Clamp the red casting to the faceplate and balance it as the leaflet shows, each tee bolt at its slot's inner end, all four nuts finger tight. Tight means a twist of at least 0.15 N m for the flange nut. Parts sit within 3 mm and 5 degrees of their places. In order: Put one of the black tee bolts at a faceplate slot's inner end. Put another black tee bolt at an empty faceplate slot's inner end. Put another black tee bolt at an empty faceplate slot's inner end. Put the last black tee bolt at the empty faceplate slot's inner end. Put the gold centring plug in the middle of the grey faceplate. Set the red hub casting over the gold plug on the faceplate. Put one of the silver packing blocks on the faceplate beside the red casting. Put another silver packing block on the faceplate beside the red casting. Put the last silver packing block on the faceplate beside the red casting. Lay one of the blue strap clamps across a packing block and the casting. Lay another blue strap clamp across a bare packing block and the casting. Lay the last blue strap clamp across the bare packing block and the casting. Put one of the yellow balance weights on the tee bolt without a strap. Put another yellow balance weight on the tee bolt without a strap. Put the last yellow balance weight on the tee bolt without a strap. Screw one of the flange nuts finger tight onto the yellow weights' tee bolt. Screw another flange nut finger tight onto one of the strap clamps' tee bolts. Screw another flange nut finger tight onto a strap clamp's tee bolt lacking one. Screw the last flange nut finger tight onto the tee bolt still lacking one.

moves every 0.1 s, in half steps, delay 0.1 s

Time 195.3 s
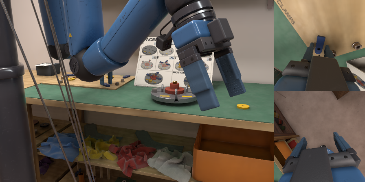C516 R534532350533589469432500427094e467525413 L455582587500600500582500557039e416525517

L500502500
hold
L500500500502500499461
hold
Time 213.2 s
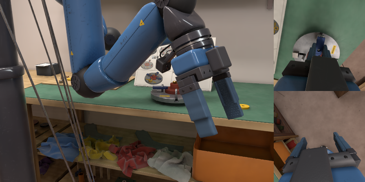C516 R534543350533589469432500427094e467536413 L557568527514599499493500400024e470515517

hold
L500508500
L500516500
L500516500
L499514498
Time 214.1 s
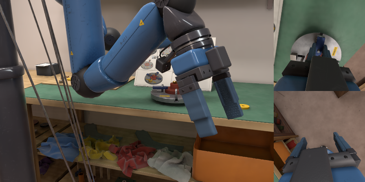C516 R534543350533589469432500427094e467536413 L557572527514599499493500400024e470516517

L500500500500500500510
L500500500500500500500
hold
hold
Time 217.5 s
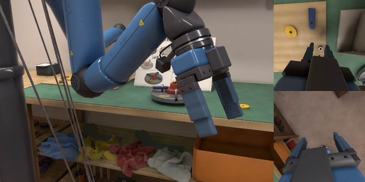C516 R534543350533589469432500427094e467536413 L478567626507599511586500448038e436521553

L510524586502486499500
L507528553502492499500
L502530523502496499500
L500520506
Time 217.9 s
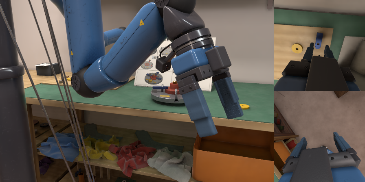C516 R534543350533589469432500427094e467536413 L480573641506599512590500456038e440513563

L499506503
hold
hold
L500508500
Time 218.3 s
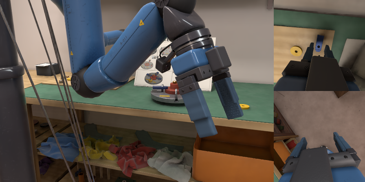C516 R534543350533589469432500427094e467536413 L480575642506599512590500457038e440513563

L500514500
L499522498
L499530498
L500526500
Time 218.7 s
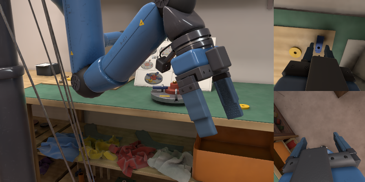C516 R534543350533589469432500427094e467536413 L480579641506599512590500457038e440513564

L500516500
L500508500
hold
hold
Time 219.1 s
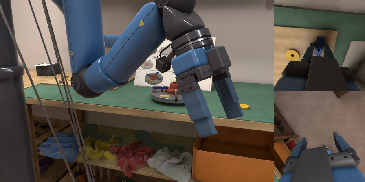C516 R534543350533589469432500427094e467536413 L480582642506599512590500457038e440513564

L499500498500500500461
hold
hold
hold
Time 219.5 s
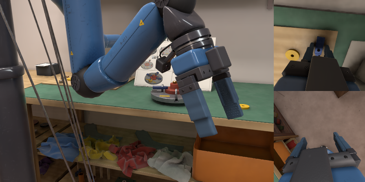C516 R534543350533589469432500427094e467536413 L480582641506599512590500457038e440513564

hold
hold
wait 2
L500484500
L499466498
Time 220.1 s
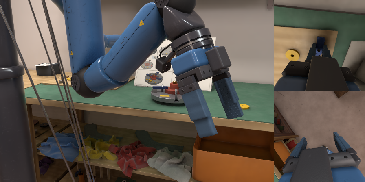C516 R534543350533589469432500427094e467536413 L480582641506599512590500457025e440513564

L497446486500498500500
L493436470
L491450446500496500500
L489472423500494500500
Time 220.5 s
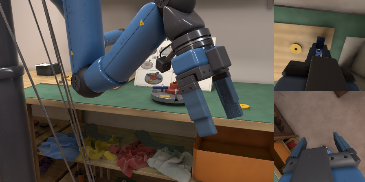C516 R534543350533589469432500427094e467536413 L479570637506599513591500458025e438519557

L490484404498494501500
L494484391498492501500
L499484381500490500500
L507482376500490500500
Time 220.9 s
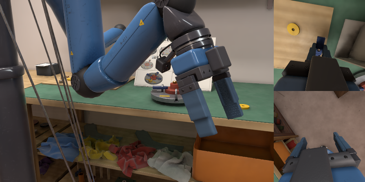C516 R534543350533589469432500427094e467536413 L478566615506599513593500463025e432529539

L518482376500488500500
L532484378500488500500
L546486383499488498500
L562486390500488496500
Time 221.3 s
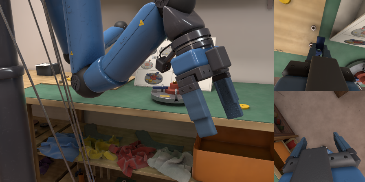C516 R534543350533589469432500427094e467536413 L483562588505599515596500472025e428534525

L576490400500488496500
L587492406499488496500
L597492417497488497500
L605494425497490499500
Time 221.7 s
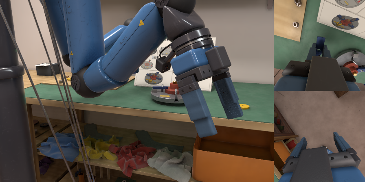C516 R534543350533589469432500427094e467536413 L500560567506599516598498481025e434533521

L609496432498490501500
L611496438498490501500
L610496445498492501500
L602498452498494501500
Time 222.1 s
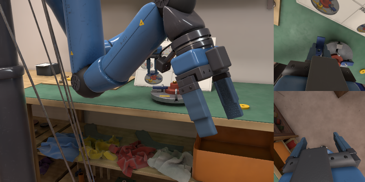C516 R534543350533589469432500427094e467536413 L523560552503599515599499488025e451527521

L586502462498494501500
L568508471498494501500
L542516482
L521520492
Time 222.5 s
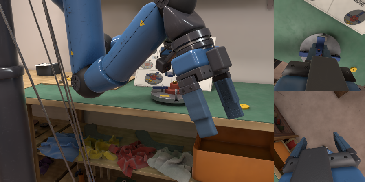C516 R534543350533589469432500427094e467536413 L540561545501599514600500493025e464520520

L508516497
L503506497
hold
hold
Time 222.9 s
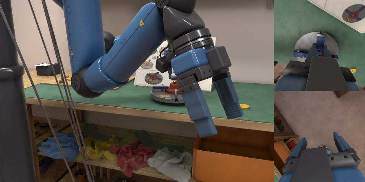C516 R534543350533589469432500427094e467536413 L542564544501599514600500493025e464519520

hold
L500506500
L498512501
L498512501
L500510500
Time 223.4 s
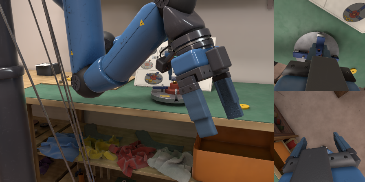C516 R534543350533589469432500427094e467536413 L542566544501599514600500493025e464520520

L500508500
L500508500
hold
hold
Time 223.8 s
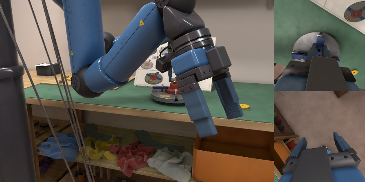C516 R534543350533589469432500427094e467536413 L542568544501599514600500493025e463520520

hold
L499506498
L499516498
L500518500
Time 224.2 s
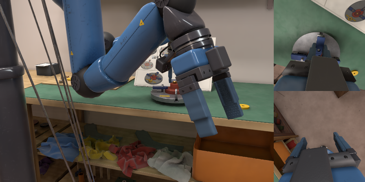C516 R534543350533589469432500427094e467536413 L542570544501599514600500493025e463520520

L498514501
L498508501
hold
L500500500
hold
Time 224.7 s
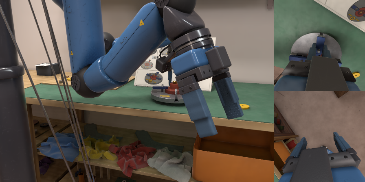C516 R534543350533589469432500427094e467536413 L542572544501599514600500493025e463520520

L500500500500498500514
L500500500500498500510
hold
hold
hold
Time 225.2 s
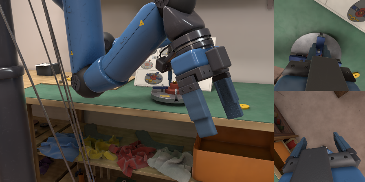C516 R534543350533589469432500427094e467536413 L542572544501599514600500494028e463520520

hold
hold
hold
R503490509500498500468 L500482500
R509480520500496500500 L499462503
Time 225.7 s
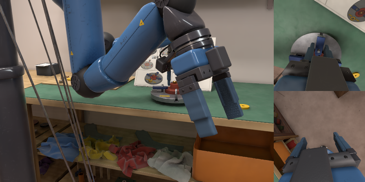C516 R535542350533589469432500426094e467536413 L542571544501599514600500494035e463520520

R519486534500492500500 L492446518
R525500546501488502500 L480440537503500501500
R526508554501488502500 L468456557503498501500
R528510560502486499500 L455478574503496501500
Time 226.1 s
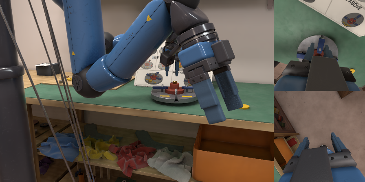C516 R540541360535589472438499422063e467536413 L538559551501599515600500494035e462520523

R537512572502482499500 L441486590504496500500
R545516588500478500500 L433484597506496500500
R553520604501474502500 L421484599506496500500
R559524615503470501500 L411484599507494502500
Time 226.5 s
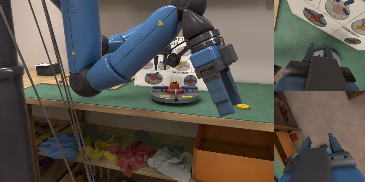C516 R550545379538590478451499413062e465536415 L523556572501598519600499497035e454524529

R563526620503470501500 L405484595507494502500
R564526621503470501500 L401484590509494501500
R564526621503468501500 L394484584509494501500
R561528620503468501500 L388484578507494502500
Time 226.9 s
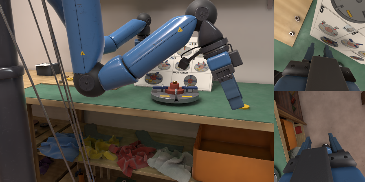C516 R564551405541591488473499404062e470536415 L501552592500597524600500502035e443527533

R562528622503470501500 L383484569507496502500
R562528622501470502500 L380484561509496501500
R561530620501468502500 L377486554509494501500
R561532620503468501500 L374486546507492502500
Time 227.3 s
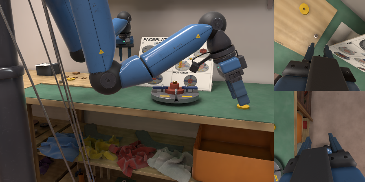C516 R577558432541591497496499400062e481535419 L474549606499596529600499505035e431531534

R563532620503470501500 L371488537507494502500
R561532618501470502500 L370488529509494501500
R561532620501470502500 L366488518510494503500
R561534618503470501500 L365490509508494504500
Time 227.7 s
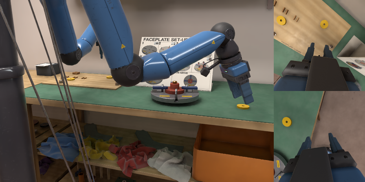C516 R591565459539592506518499402062e495530427 L445546613497594535600499510035e421533530

R561534618501470502500 L365490499508492504500
R560534616501470502500 L366490490509492501500
R553530604500472500500 L374492482509494501500
R545526588500478500500 L385494476508494504500
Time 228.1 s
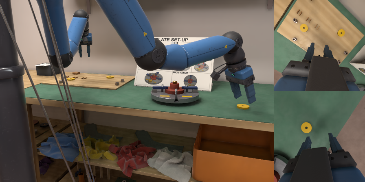C516 R603573484535593514539499408062e512519439 L416544611495591540599499515035e413535522

R536518568503482501500 L409494474506494504500
R528512547502486499500 L434494477505496502500
R515506524 L458496485
L475500490
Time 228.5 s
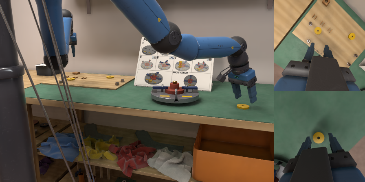C516 R609576495533593518548500412062e520510446 L400543606492590543598500517035e412536516

R502500499 L485500493501498502500
L485498493
L485498493502498499500
L487500494
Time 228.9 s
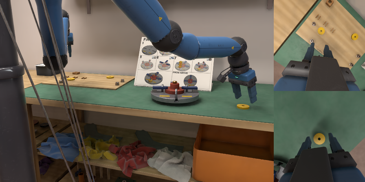C516 R609577495533593518548500412062e521510446 L397543605492589544598500518035e412536514

L487500494
L487500494
hold
hold
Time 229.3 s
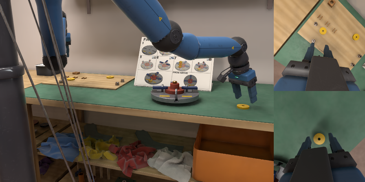C516 R609577495533593518548500412062e521510446 L394543604492589544598500519035e412536513

hold
R496504501
R494512502
R494522502501500502500
R494528502
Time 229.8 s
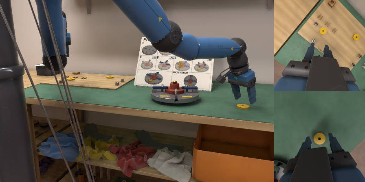C516 R608579496533593518548500412062e521510447 L395543604492589544598500519035e412536513

R496524501
R497518499
hold
hold
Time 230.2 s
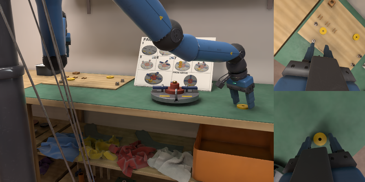C516 R608583496533593518548500412062e521509447 L395543604492589544598500519035e412536513

R500500500500500500460
R500500500500500500460
R500500500500500500460
hold
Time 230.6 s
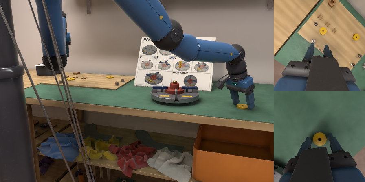C516 R608583496533593518548500412062e521509447 L395543604492589544598500519035e412536513

hold
R500498500500500500460
R500498500500500500490
R500498500500500500490
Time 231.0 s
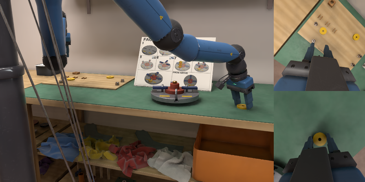C516 R608584496532593518548500412047e521509447 L395543604492589544598500519035e412536513

R500498500500500500490
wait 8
R499482498
R494464500500498500500
R472448504500494500500
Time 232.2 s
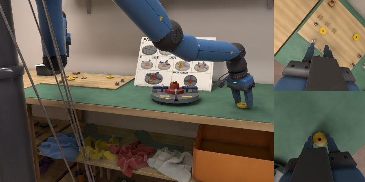C516 R607580496532593518549500413047e520510446 L395543604492589544598500519035e412536513

R447438511500492500500
R420444515500488500500
R399454520500484500500
R384460521500482500500
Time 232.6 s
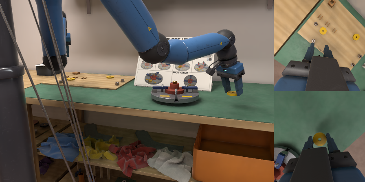C516 R591568499531593521556500417047e506521443 L395543604492589544598500519035e412536513

R379462523500480500500
R377468524499480503500
R375472525499480503500
R379476523501480502500
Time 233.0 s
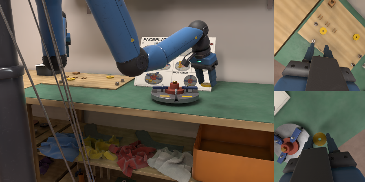C516 R564560504527593525568500427047e491529438 L395543604492589544598500519035e412536513

R384482521501482502500
R403494519500484500500
R426508514500488500500
R457520510501492502500
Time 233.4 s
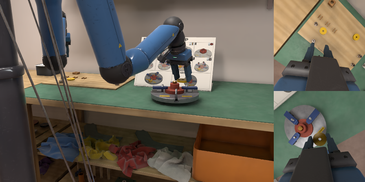C516 R543558508524593529576500435047e480533434 L394543604492589544598500519035e412536513

R482526504
R494520502
R498510501
hold
